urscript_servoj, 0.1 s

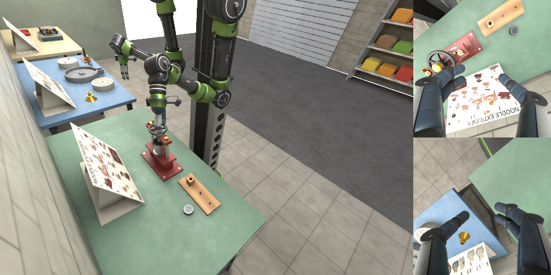R joints 46 -18 130 -38 -97 -115, 222 -461 280, 1 0 -100, 51 86 0, 45, tips 0 -31 145, 12 30 146, -12 30 146. L joints -10 -10 138 -37 -104 -133, 387 234 361, 1 0 -100, 59 81 1, 59, tips 0 39 145, 12 -38 147, -12 -38 146. Torso joints 796. Base. Camera 693 789 856, -55 -52 -65, -74 67 9
servoj([0.7975, -0.3172, 2.2731, -0.6705, -1.6997, -2.0136]) # right
rq_move(165) # right
set_thumb([0.000, -0.031, 0.145]) # right
set_index([0.012, 0.030, 0.146]) # right
set_middle([-0.012, 0.030, 0.146]) # right
servoj([-0.1679, -0.1708, 2.4084, -0.6373, -1.8120, -2.3263]) # left
rq_move(135) # left
set_thumb([0.000, 0.039, 0.145]) # left
set_index([0.012, -0.038, 0.147]) # left
set_middle([-0.012, -0.038, 0.146]) # left
set_torso([0.796])
set_base([0.000, 0.000, 0.0000])

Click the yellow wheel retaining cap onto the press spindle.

halt
